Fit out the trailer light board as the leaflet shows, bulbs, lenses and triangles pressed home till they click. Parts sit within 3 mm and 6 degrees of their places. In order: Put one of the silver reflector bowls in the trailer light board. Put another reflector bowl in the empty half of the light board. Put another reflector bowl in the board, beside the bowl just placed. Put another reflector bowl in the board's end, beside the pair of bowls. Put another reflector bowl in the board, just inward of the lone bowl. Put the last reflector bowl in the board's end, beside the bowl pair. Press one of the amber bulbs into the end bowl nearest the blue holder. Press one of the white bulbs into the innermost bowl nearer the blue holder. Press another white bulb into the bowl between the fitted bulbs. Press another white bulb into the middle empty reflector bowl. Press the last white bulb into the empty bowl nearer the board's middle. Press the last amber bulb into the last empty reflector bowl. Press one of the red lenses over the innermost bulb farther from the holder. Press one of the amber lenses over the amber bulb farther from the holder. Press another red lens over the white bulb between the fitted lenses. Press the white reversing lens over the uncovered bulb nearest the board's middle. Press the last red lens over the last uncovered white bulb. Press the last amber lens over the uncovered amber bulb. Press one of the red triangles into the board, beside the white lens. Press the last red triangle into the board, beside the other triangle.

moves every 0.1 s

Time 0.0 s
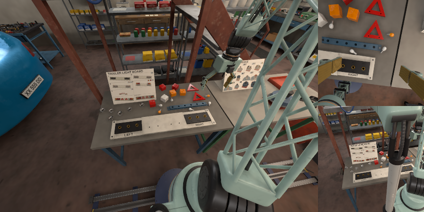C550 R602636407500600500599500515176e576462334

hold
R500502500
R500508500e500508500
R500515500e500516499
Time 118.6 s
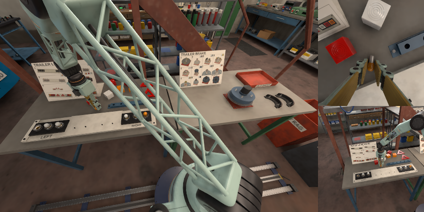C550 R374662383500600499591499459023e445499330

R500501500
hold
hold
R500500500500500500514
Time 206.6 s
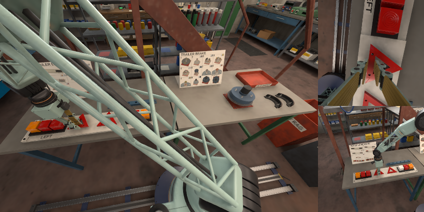C550 R362655338500600500485500599020e439488302

hold
hold
R501501501
R501502501500501501500
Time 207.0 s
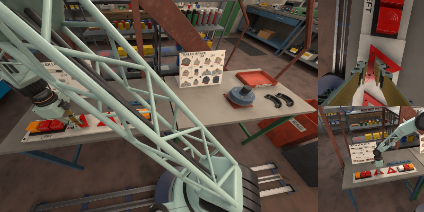C550 R362655338500600500486500599020e439488303

R500503501
R500504501
R500505500
R500505500
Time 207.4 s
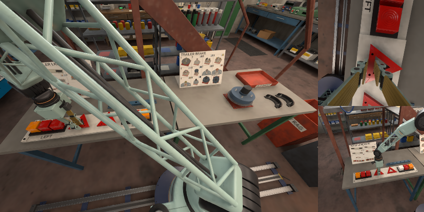C550 R362657339499600500486500599020e439489303

R500505500
R500506500
R501506500501500500500
R500508500
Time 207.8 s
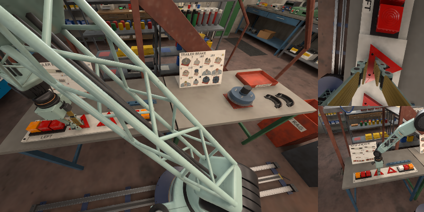C550 R362658339500600501486499599020e438490303

R500510500
R500512500
R501514501
R500500500
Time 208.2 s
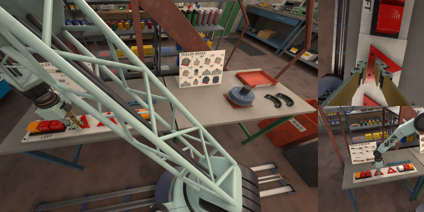C550 R361658339500600500486500599020e437490304

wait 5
R501499501
R501498500
hold
hold
R500500500500500500500
hold
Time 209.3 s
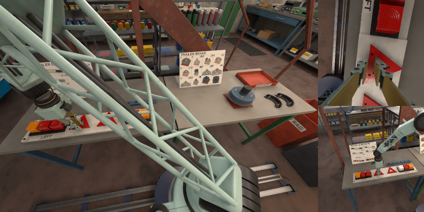C550 R362658338500600500486500599020e438490303

hold
hold
R500500500500500500510
R500500500500500500509
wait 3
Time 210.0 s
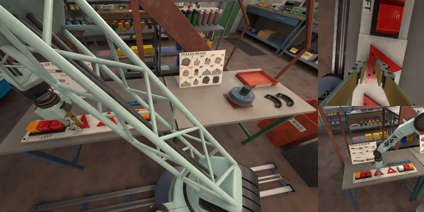C550 R362658338500600500486500599029e438490303

hold
R501496500
R501488499
R501475497
R501459493
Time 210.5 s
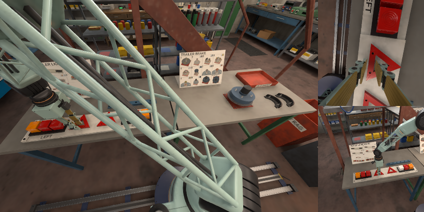C550 R362653338499600500486500599029e441487302

R502448489
R502444486
R502451486500500499540
R501465490500500499540
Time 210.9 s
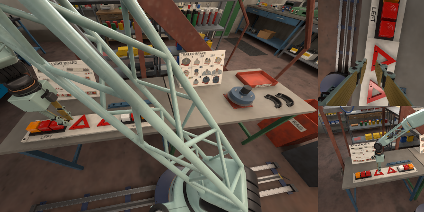C550 R363630333498600501486499599030e451475294

R500480494499500499540
R500492498
hold
hold
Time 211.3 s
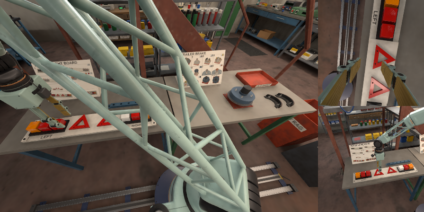C550 R363625331499600500486500599070e453473293

hold
hold
hold
hold
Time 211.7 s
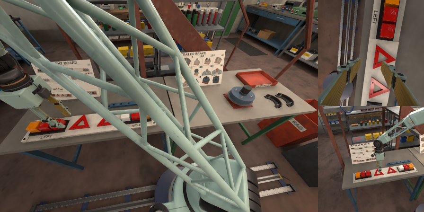C550 R363625331499600500486500599070e453473293

hold
hold
hold
hold
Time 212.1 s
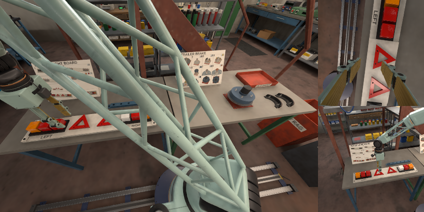C550 R363625331499600500486500599070e453473293

done
